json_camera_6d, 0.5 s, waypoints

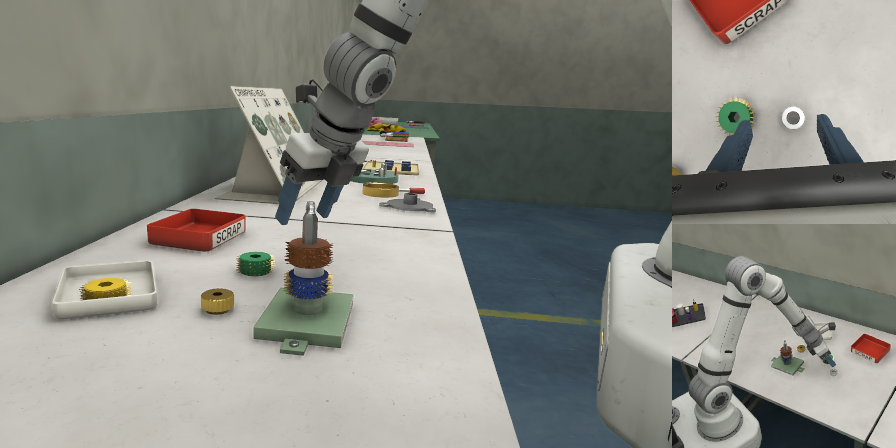R -46 -19 740, -34 77 54, 74 -14 66, 66. Camera 254, 4 -97 -25
{"arm": {"position": [-0.046, -0.019, 0.740], "rotation": [-0.581, -0.624, 0.522, 0.741, -0.140, 0.657], "gripper": 0.066}}

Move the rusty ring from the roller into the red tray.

{"arm": {"position": [-0.031, -0.065, 0.596], "rotation": [-0.714, -0.607, 0.348, 0.554, -0.186, 0.811], "gripper": 0.066}}
